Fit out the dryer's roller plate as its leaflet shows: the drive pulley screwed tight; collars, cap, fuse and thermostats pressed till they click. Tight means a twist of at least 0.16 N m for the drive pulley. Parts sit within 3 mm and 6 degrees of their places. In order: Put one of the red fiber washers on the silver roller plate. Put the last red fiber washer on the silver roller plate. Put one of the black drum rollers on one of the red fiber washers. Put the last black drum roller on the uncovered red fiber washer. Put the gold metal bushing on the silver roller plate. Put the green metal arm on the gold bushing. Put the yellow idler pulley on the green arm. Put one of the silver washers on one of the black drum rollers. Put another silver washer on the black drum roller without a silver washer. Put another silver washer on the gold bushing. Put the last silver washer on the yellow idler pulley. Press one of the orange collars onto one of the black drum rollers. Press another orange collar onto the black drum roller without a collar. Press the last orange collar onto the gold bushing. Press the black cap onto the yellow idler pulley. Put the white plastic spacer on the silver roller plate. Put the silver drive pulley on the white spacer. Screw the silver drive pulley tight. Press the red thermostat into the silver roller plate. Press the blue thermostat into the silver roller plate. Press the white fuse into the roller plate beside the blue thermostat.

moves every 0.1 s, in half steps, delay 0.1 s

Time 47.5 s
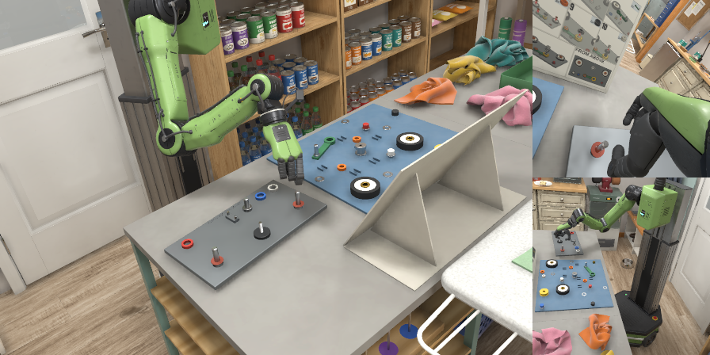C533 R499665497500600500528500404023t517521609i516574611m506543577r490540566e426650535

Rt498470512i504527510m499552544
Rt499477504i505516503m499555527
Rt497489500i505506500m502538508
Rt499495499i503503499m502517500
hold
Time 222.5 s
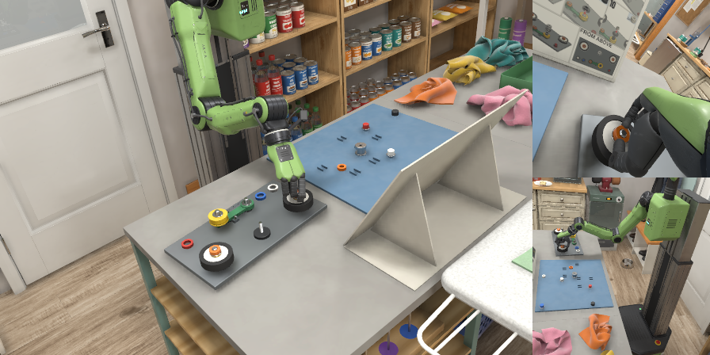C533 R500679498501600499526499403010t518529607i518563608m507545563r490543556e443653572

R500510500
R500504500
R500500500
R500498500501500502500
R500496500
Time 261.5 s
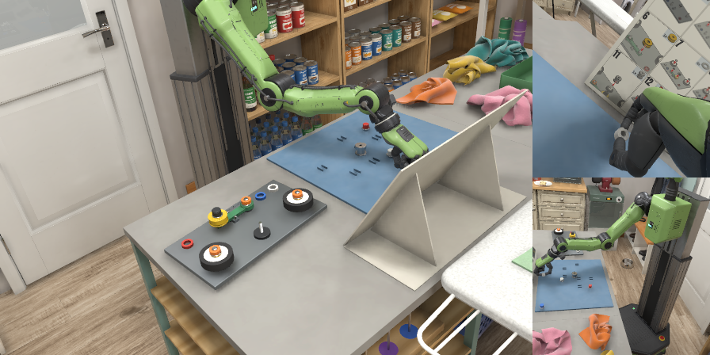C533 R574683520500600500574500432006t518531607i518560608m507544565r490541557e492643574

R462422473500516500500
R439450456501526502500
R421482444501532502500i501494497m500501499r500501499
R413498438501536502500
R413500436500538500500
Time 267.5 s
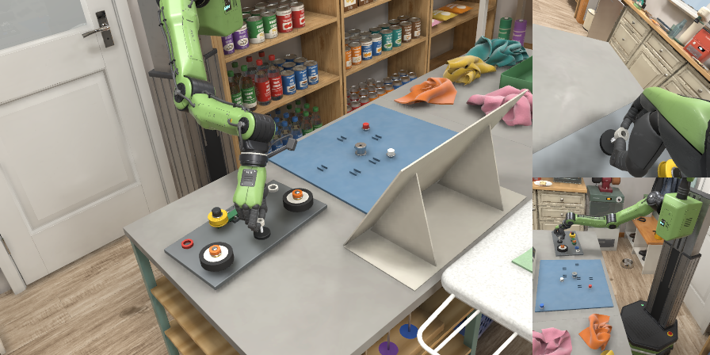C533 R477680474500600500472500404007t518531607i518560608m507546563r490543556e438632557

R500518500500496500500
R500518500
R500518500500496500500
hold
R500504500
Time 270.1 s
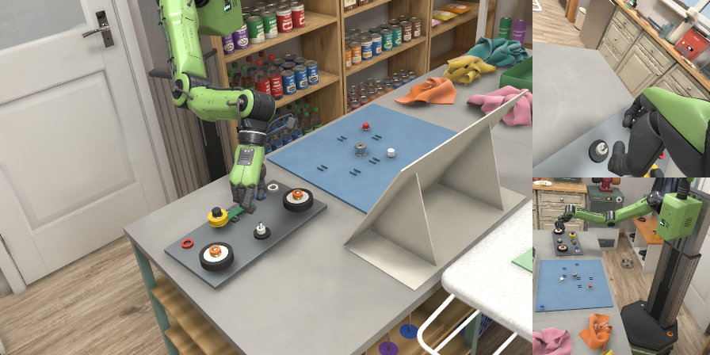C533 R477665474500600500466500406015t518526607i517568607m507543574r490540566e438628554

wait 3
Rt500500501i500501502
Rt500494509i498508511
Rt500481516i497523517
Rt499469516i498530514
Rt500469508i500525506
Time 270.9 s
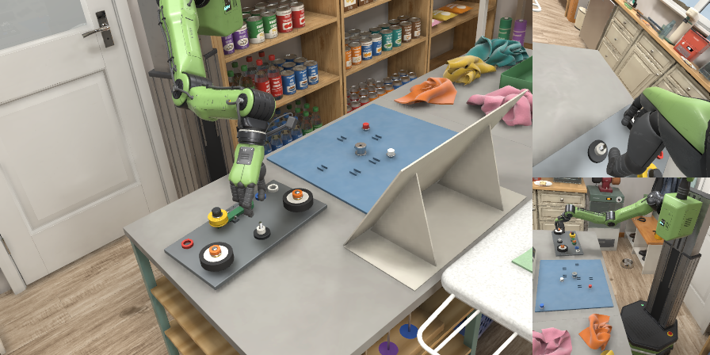C533 R477665474500600500466500406044t518508623i514590625m507543574r490540566e438628554

Rt498481500i501514499
Rt498491498i501506498
hold
hold
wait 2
R525500530500492500500t500505501i500499500
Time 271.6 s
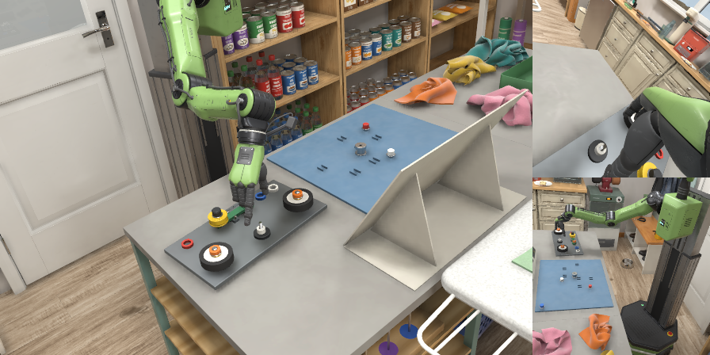C533 R477665474500600500466500406070t515488623i515601625m507543574r490540566e438628554

R551500562500482500500t500514501i500491500
R568500585500474500500t500516501i500490500
R570498586500468500500t500513500
R572500586500464500500t500512500i500491499
R571500582502462499500t500513500i500489500
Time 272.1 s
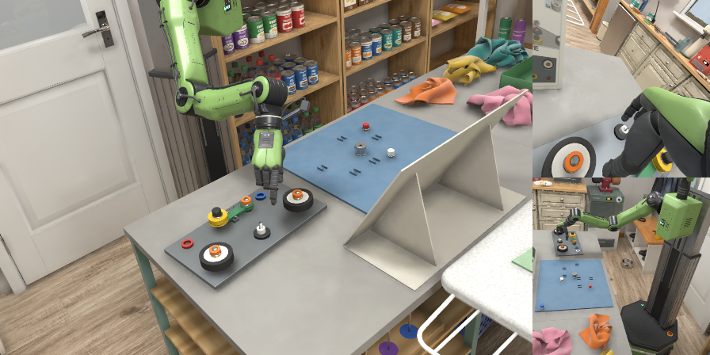C533 R492665493500600500489500401045t515506624i515589625m507543574r490540566e438638562

R568500578502462499500t500512500i500488500
R565500577500462500500t500505500i500496500
R565502577500460500500t501518497i501483497m500500498r500500498
R565502575502460499500t500502500i500497500m500500501r500500501
R564500573502462499500t501513497i501484497m500500499r500500499
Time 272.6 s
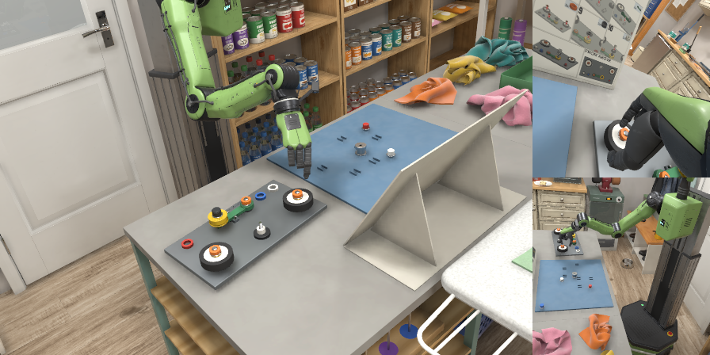C533 R507665511500600500520500402019t515523623i516571624m507543573r490540565e442644570

R562500574500462500500t499493501i499505501m500500501r500500501
R563500576500462500500i499505501
R563500576502462499500
R563500576502462499500
R564500578500462500500
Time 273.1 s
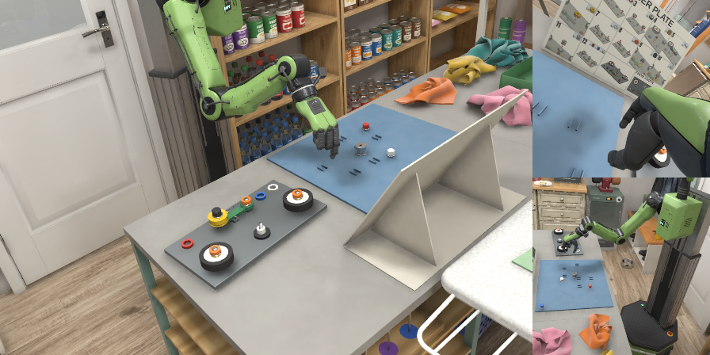C533 R524665532500600500555500416026t514519624i515575626m507543574r490540566e452650582

R564500578500462500500
R564500578500462500500
R563500576500464500500
R557500569500468500500
R536500546502480499500
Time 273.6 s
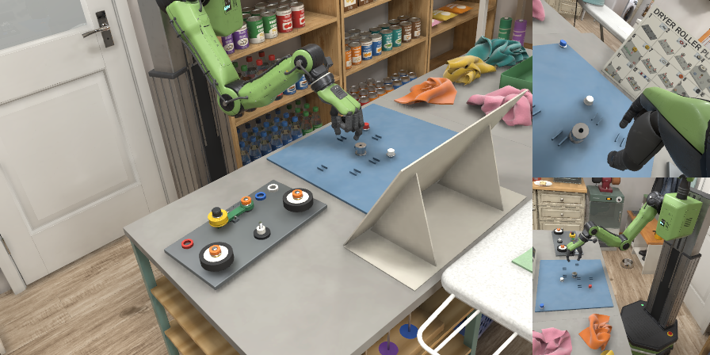C533 R539665550499600500579500439026t514518624i515575626m507543574r490540566e463652595

R514500519
hold
R501500502499500498500
hold
hold
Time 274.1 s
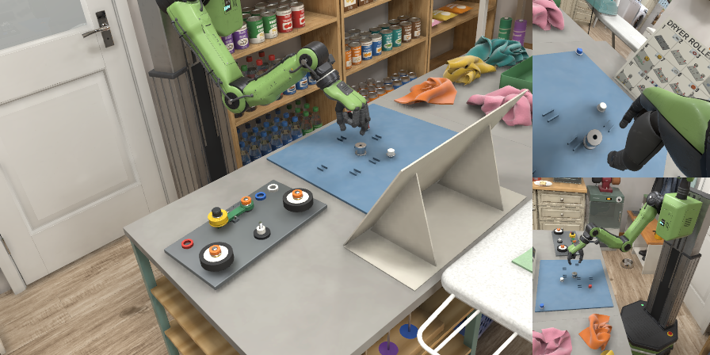C533 R541665553500600500581500441026t514518624i515575626m507543574r490540566e464652596

R520520513500492500500
R538542523500486500500
R533562522501488502500
R516564512500494500500
R503552503
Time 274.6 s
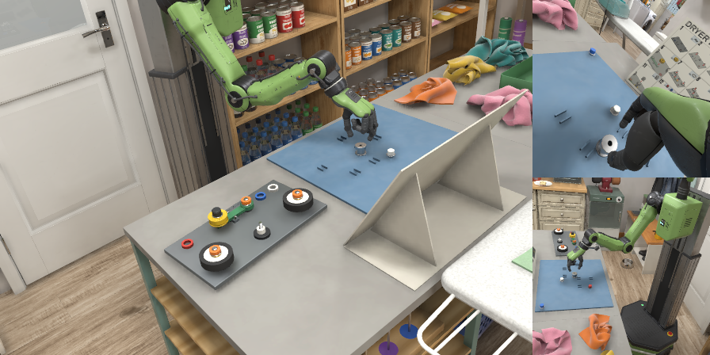C533 R547674556499600500585501448026t514518624i515575626m507543574r490540566e466652600

R500532500
R500514500
hold
hold
hold
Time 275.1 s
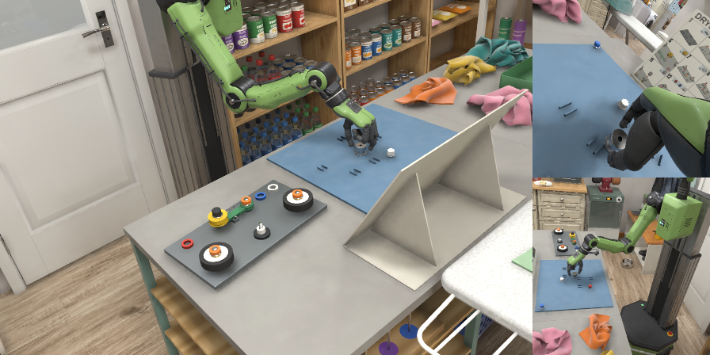C533 R547680557500600500585500448026t514518624i515575626m507543574r490540566e464653601

Rt500505500i500495500
Ri500494500
Rt500505500i500494500
Rt500504500i500494500
Rt500504500i500494500
Ri500494500
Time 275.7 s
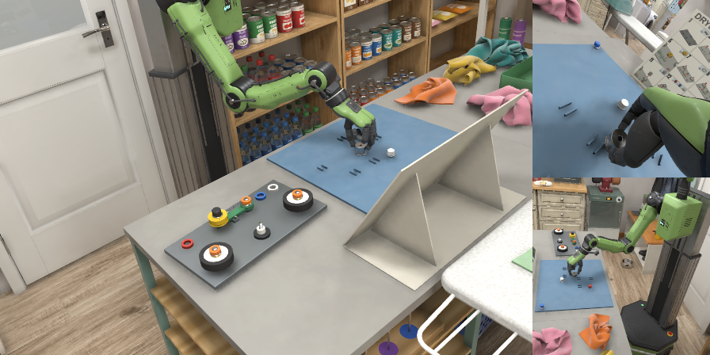C533 R547680557500600500585500448016t515525624i515568626m507543574r490540566e464653601

Rt501500500i500497499
Rt501506499i501491498m500500499r500500499
Rt501514497i502485496m500500497r500500497
Rt501518495i503483494
Ri503484495m500500497r500500497
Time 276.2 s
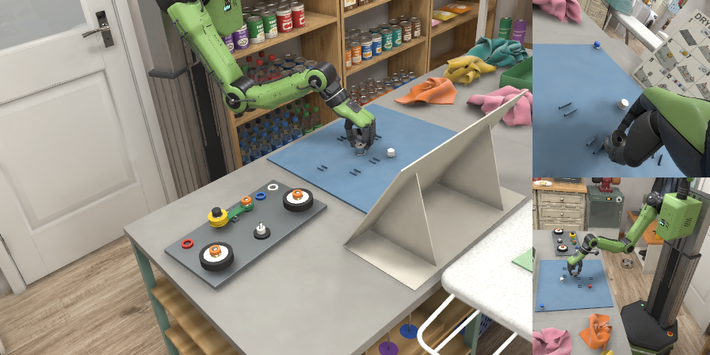C533 R547680557500600500585500448015t515525624i515565626m507543572r490540564e464653601

Rt502519495i503482495m500500497r500500497
Rm500500497
Rm500500497r500500497
hold
R500498500i502482494m500500497r500501497
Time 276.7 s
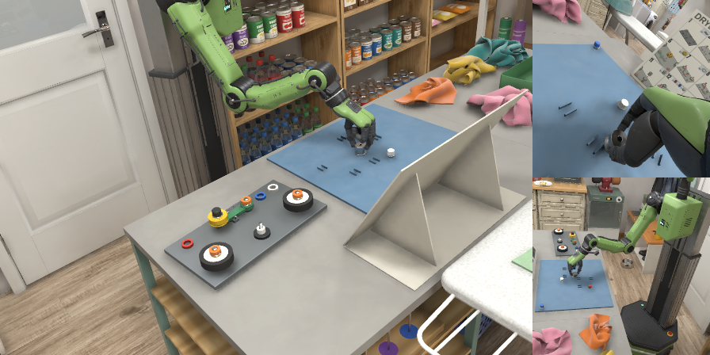C533 R547680557500600500585500448014t514525624i515565626m507544568r490540560e464653601

R500490500
R500476500m500500497r500501498
R499450498
R493430491500504500500m500501498r500501499
R473432470500514500500
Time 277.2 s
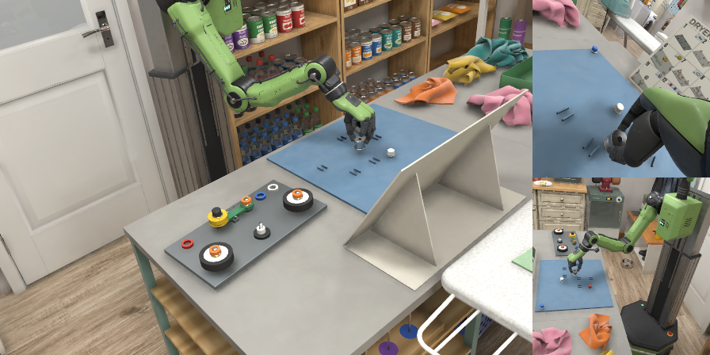C533 R547673556500600500585500448014t514525624i515565626m507544564r490542557e465653600

R450452450501526502500
R436474437500532500500
R433488432500536500500
R433494432500536500500
R435496433501536502500
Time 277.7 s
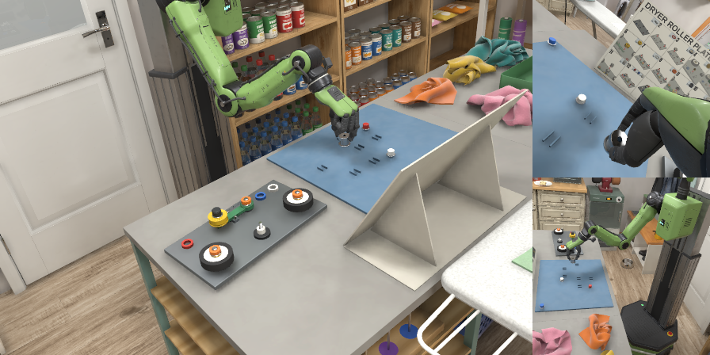C533 R533664542500600500569500428014t515525624i515565626m507545563r490542556e460651591

R436496435501536502500
R436496435500536500500
R436494435500536500500
R436496437500536500500
R439496438500536500500
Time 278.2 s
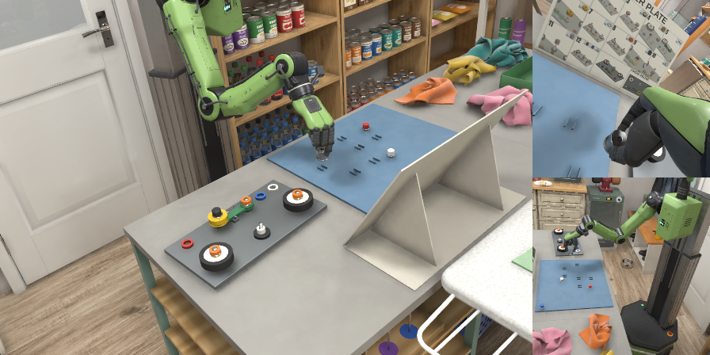C533 R517664526500600500543500410014t515525624i515565626m507545563r490542556e449649579

R439496440500536500500
R440494442500536500500
R440494442501536502500
R442496442501536502500
R442496442500536500500
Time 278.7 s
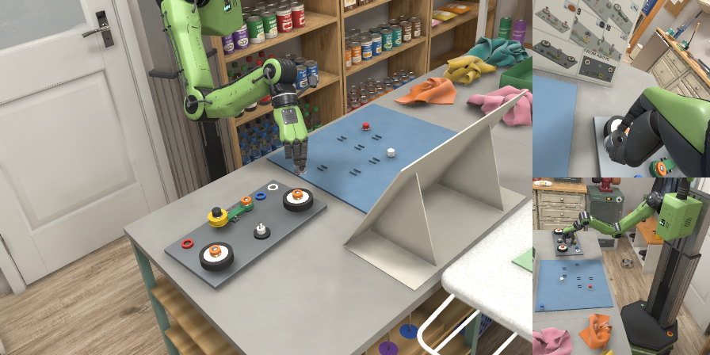C533 R502663511500600501511501401014t515525624i515565626m507545563r490542556e441645570

R442496444498536501500
R442494444498536501500
R440494442500536500500
R439494440500536500500
R437496439500536500500
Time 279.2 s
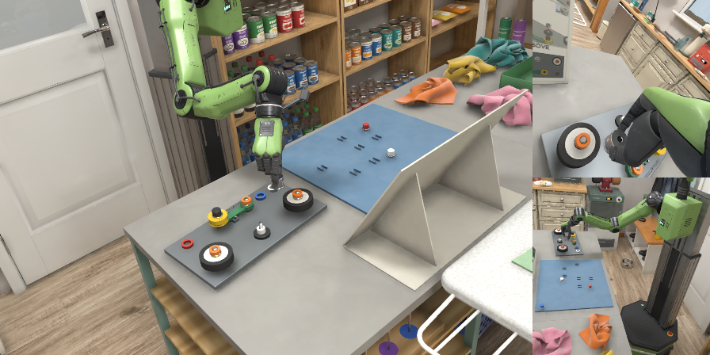C533 R488662496500600501479501402014t515525624i515565626m507545563r490542556e436638562

R436494437500536500500
R434494437498534501500
R438494443498530501500
R459498464500518500500
hold
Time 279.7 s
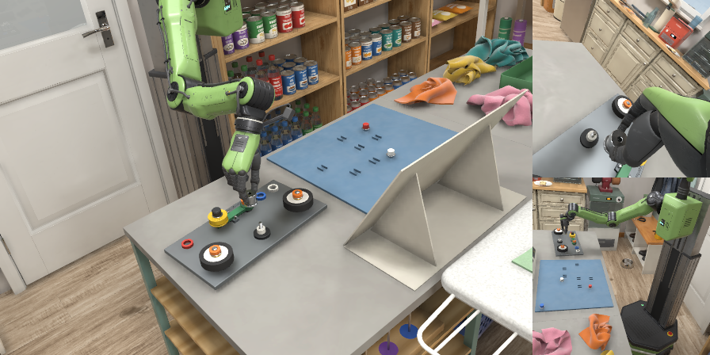C533 R472661480500600501451501413014t515525624i515565626m507545563r490542556e434630555

hold
hold
hold
R515502487498486501500
R530508473498474501500
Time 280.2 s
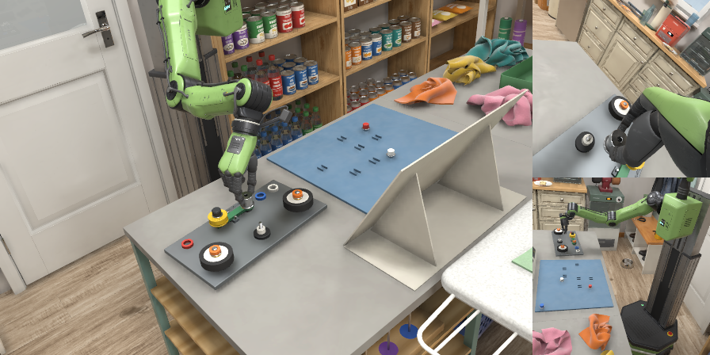C533 R472662479500600500453500412014t515525624i515565626m507545563r490542556e434629555

R534518472498472501500
R527528478498478501500
R515530487498486501500
R505526495
R502518499500498500500
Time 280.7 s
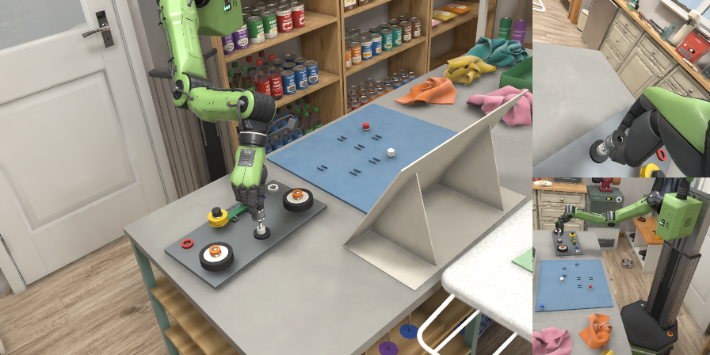C533 R478668474500600500469500405014t515525624i515565626m507545563r490542556e438629555

hold
R502498501
hold
R498500501
R500506500
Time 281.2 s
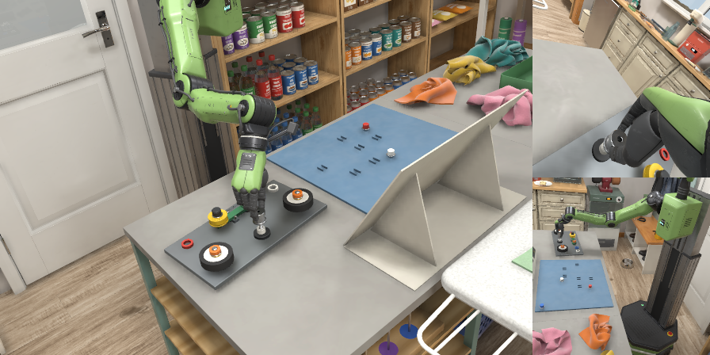C533 R478669474500600500469500405014t515525624i515565626m507545563r490542556e438629555

R500512500500498500500
R502516501
R501518502500498500500
R500510500
hold
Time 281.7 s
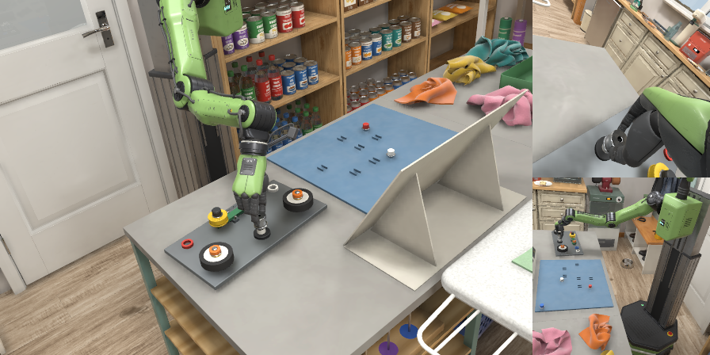C533 R478672474500600500470500404014t515525624i515564626m507545563r490542556e438630556

hold
Rt501510498i502490498m500500501r500500501
Rt500499500i500501500m500500502
Rt499495500i500505500m500500503r500499502
Rt496496500i504504500r500499502
Rt489500500i510500500m500500502r500499503
Rt485505500i515495500m500500502
Rt485508500i514492500r500500502
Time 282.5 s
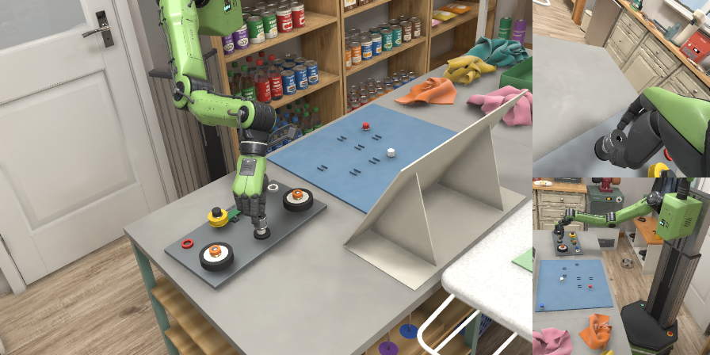C533 R478672474500600500470500405021t511521624i520569626m507545566r490541559e438630556

Rt493509500i507491499m500500502
Rt502511499i499490498r500500501
Rt509512499i493488497
Rt511508500i493491498r500500501
Rm500500501
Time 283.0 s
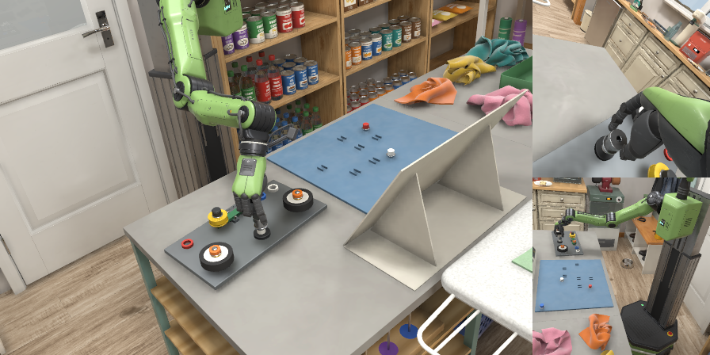C533 R478672474500600500470500405005t499532624i530558626m507545569r490541561e438630556

Rt510506499i494492497
Rt511507499i494492497
Rt512507498i493492496
Rt513508498i493492496
Rt513509497i492491496r500500501
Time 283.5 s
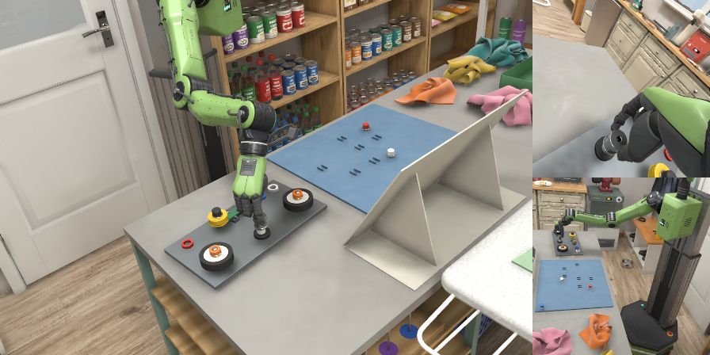C533 R478672474500600499470500404009t503528625i526561626m507544569r490541562e438630556

Rt512510497
R501500502t511512497i495489497
Rt505501500i496500500
Rt503498500i497502500
Rt501496500i499504500
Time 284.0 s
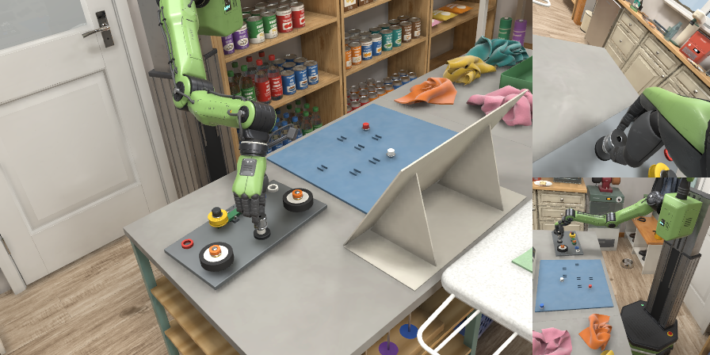C533 R478672474500600499470500404015t513525624i516565626m507544570r490541563e438630556

Rt499497500i502503500
Rt492499500i508501500
Rt486504500i513496500
Rt484508500i515493500
Rt490509500i510492499
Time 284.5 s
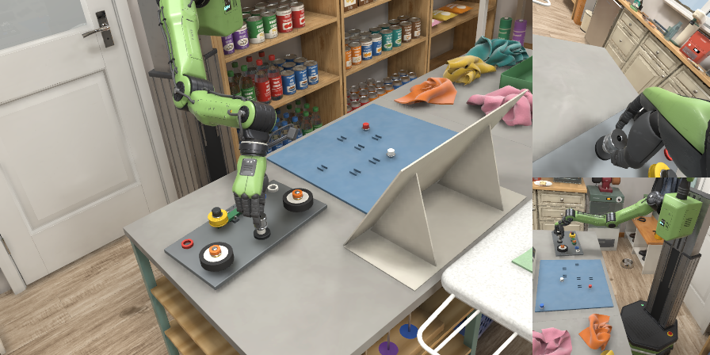C533 R478672474500600500470500405018t504523625i525567626m507545570r490541563e438630556

Rt499510500i502491499
Rt507511499i495489497
Rt510511499i493488497
Rt510506499i494491497
Ri494492497
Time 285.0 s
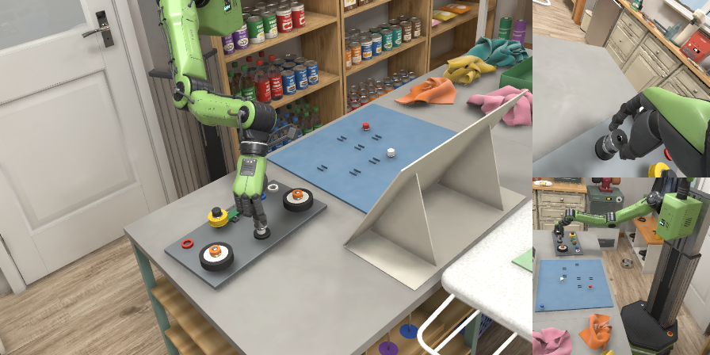C533 R478673474500600500470500405004t500532625i530559626m507545570r490541563e438630556

Rt511506499i494492497
Rt511507499i493492497
Rt512507498i492492496
Rt513508498i492492496
Rt512510497i493490496
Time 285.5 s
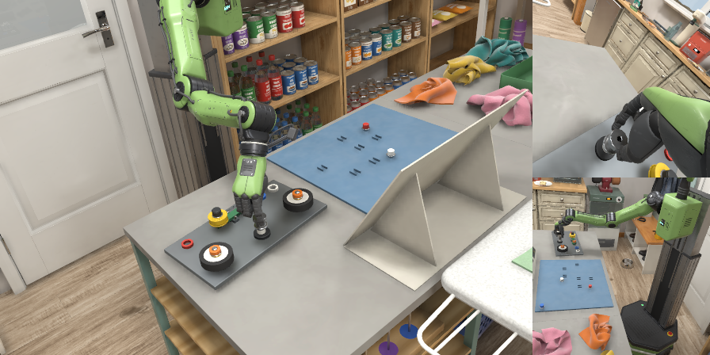C533 R478673474500600499470500404012t505527625i523563626m507545570r490541563e438630556

Rt511511497i495489497
Rt509512497
Rt504499500i498501500
Rt501496500i499504500
Ri501504500
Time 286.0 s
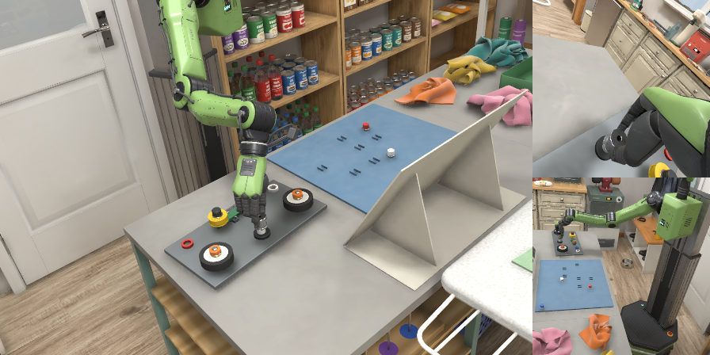C533 R478673474500600500470500404016t514525625i515566626m507545570r490541563e438630556

R500500500t494498500i505502500
Rt488502500i511498500
Rt484506500i515494500
Rt487508499i513492499
Rt495509500i505491499
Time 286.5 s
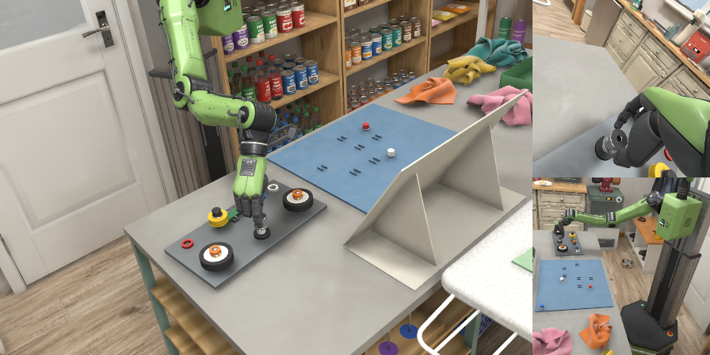C533 R478673474500600500470500405018t503523625i526567626m507545570r490541563e438630556

Rt504511500i497490498
Rt509512499i493488497
Rt511507500i494491498
hold
Rt511506499i494492497
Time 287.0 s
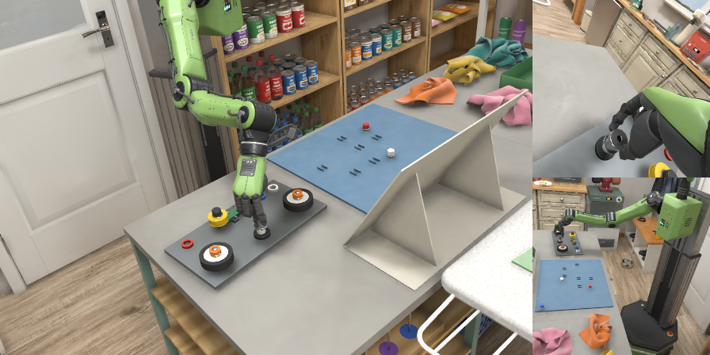C533 R478673474500600500470500405005t500532624i530559626m507545570r490541563e438630556

Rt511507499i493492497
Rt512507498i492492496
Rt512508498i492492496
Rt513509497i493491496
Rt512511497i494490496
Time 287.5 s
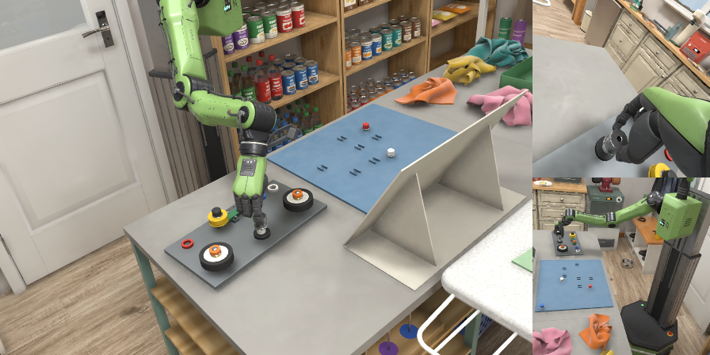C533 R478673474500600499470500404012t505527625i523563626m507545570r490541563e438630556

Rt510512497i496489497
Rt504500500i496500500
Rt502498500i498503500
Rt501496500i500504500
Rt498497500i504503500
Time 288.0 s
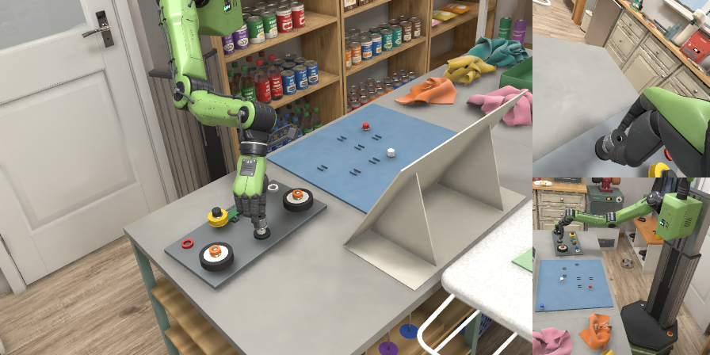C533 R478673474500600500470500404017t514524625i515566626m507545570r490541563e438630556

Rt491500500i509500500
Rt485505500i514495500
Rt484508500i514492500
Rt491509499i508492499
Rt501510499i500491498
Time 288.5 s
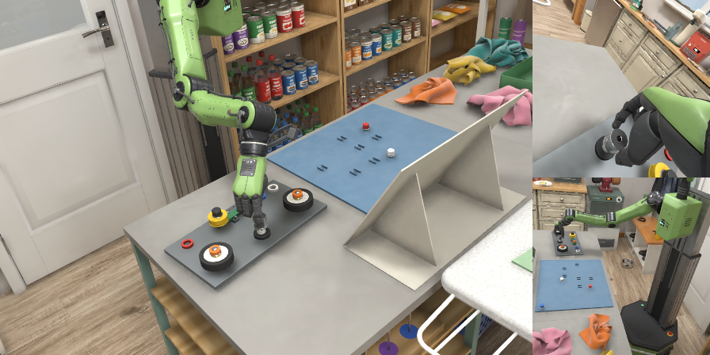C533 R478673474500600500470500405015t500525625i529565626m507545570r490541563e438630556

Rt508512499i494489497
Rt509511499i493488497
Rt510507500i494491498
Rt510506500
Rt511506499i493492497
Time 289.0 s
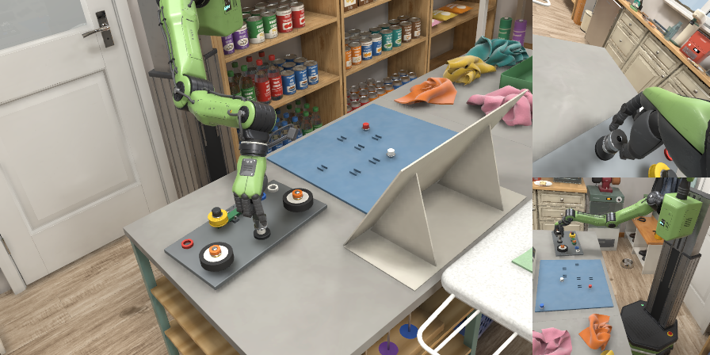C533 R478672474500600500470500405005t500532624i530559626m507545570r490541563e438630556

Rt512506498i493492496
Rt513507498i492492496
Rt513509498i493491496
Rt513510498i494490497
Ri495489496
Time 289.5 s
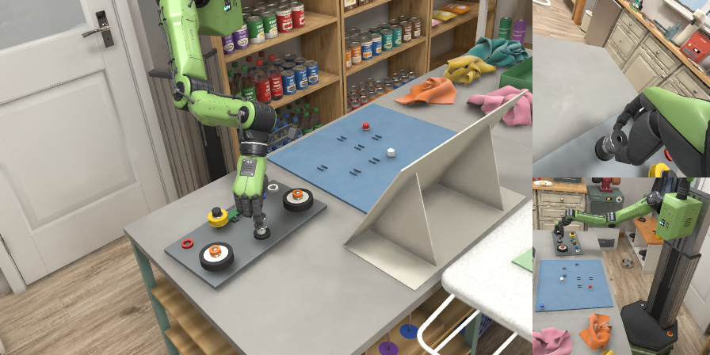C533 R478673474500600499470500404013t506526625i522563626m507545570r490541563e438630556

Rt509512497i497489497
Rt503499499i497501499
Rt502496500i499504500
Rt499496500i501504500
Rt494499500i507502500
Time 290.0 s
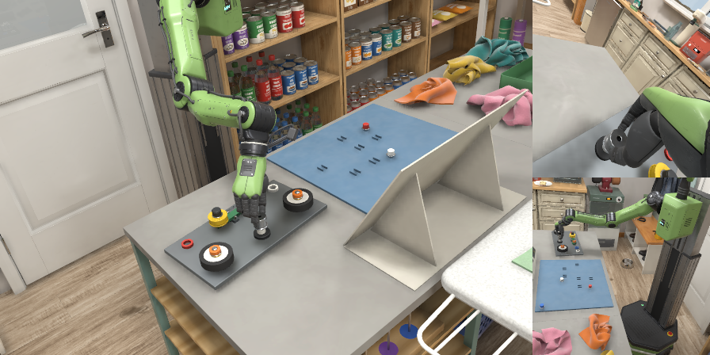C533 R478673474500600500470500404019t515522625i515567626m507545570r490541563e438630556

Rt487503500i513498500
Rt484507500i515493500
Rt488509500i511492500
Rt497509499i503491499
Rt505511499i496489498
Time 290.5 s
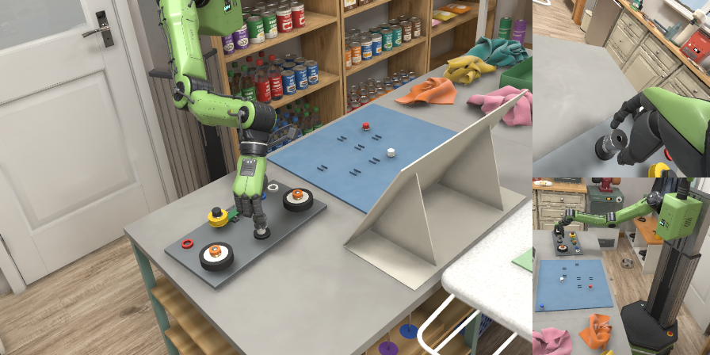C533 R478673474500600500470500405013t498526625i531563626m507545570r490541563e438630556

Rt509512499i493488497
Rt510507500i494491498
Rt510507500i494492497
Rt511506499i494492497
Rt511506498i493492496
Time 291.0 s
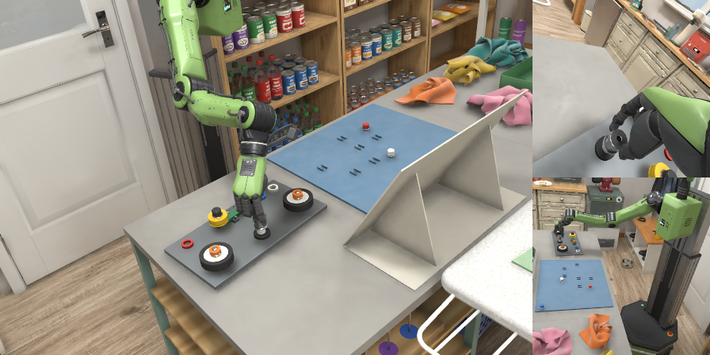C533 R478672474500600500470500405006t500531625i529559626m507545570r490541563e438630556

Rt513507498i493492496
Rt513508498i493492496
Rt512510498i493491497
Rt512511497i494490497
Ri496489497
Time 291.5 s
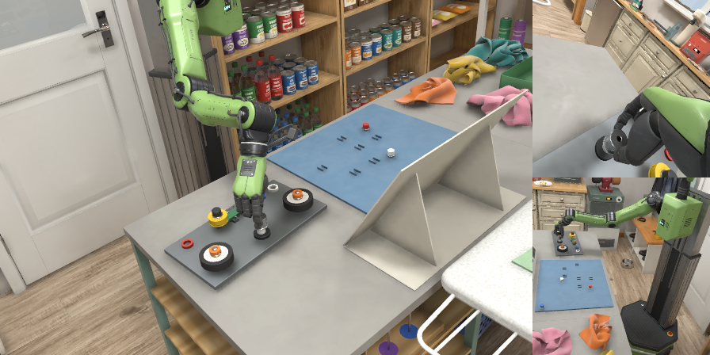C533 R478673474500600500470500404014t508526625i521564626m507545570r490541563e438630556

Rt504500500i496500500
Rt501497500i498503500
Rt501496500i500504500
Rt496497499i504502499
Rt490501500i511499500
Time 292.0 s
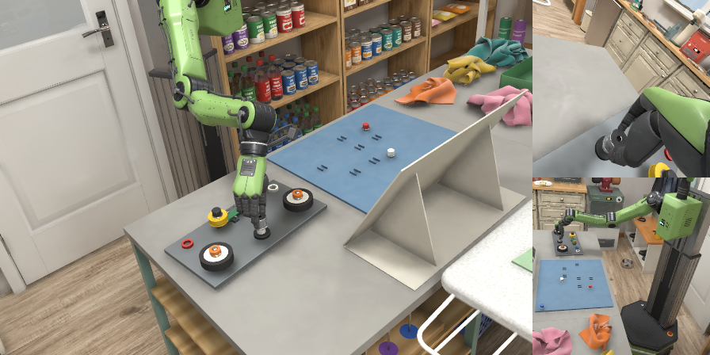C533 R478673474500600500470500404020t514522625i515568626m507545570r490541563e438630556

Rt485506500i515495500
Rt486508500i514493500
Rt493509500i506492499
Rt501510499i498490498
Rt508512499i493488497
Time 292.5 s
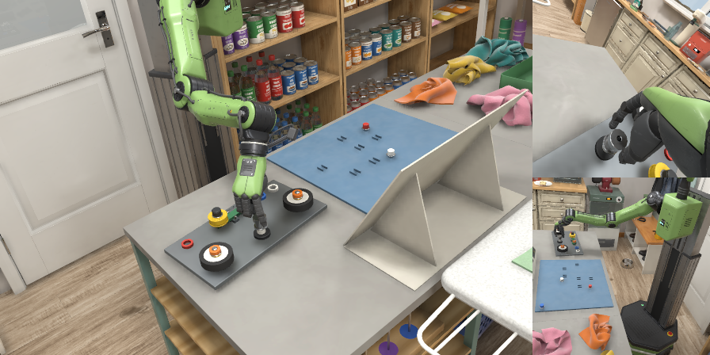C533 R478673474500600500470500405008t498529625i532560626m507545570r490541563e438630556

Rt511508500
Ri494491498
Ri494492497
Rt511506499i494492497
Rt512507498i493492496
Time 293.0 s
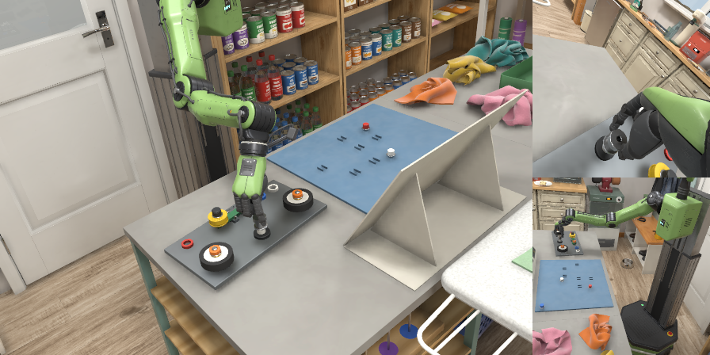C533 R478672474500600499470500404007t501530625i528560626m507545570r490541563e438630556

Rt513508497i493492496
Rt513509497i492491496
Rt512510497
Rt511512497i495489497
Rt505500500i496500500
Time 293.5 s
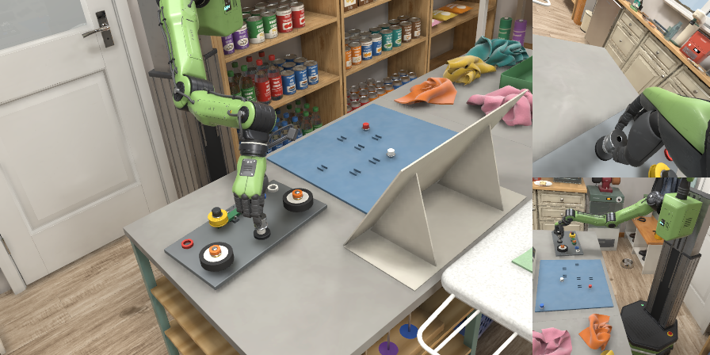C533 R478673474500600500470500404015t511525624i518564626m507545570r490541563e438630556

Rt503498500i498502500
Rt501496500i499504500
Rt498497500i502503500
Rt492499500i508501500
Rt486504500i514496500
